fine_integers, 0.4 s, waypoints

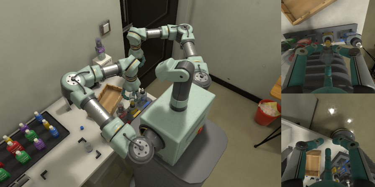R 503 -301 1030, 0 0 -100, -100 9 0, 28, tips 0 -22 147, 19 11 146, -19 11 147. L 331 -67 1066, 0 1 -100, 38 -93 -1, 30, tips 0 21 146, 21 -13 146, -20 -12 146. Base. Camera -177 450 1958, 42 -49 -77, -77 -64 -2
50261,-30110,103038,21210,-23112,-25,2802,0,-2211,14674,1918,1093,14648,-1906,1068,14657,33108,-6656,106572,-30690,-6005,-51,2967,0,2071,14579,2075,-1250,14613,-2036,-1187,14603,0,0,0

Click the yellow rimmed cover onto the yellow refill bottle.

50268,-30107,103040,21210,-23114,-27,2790,0,-2208,14679,1912,1080,14652,-1970,1065,14639,33385,-6718,105082,-30696,-6005,232,1477,0,1203,14193,750,-505,14013,-726,-515,14007,0,0,3
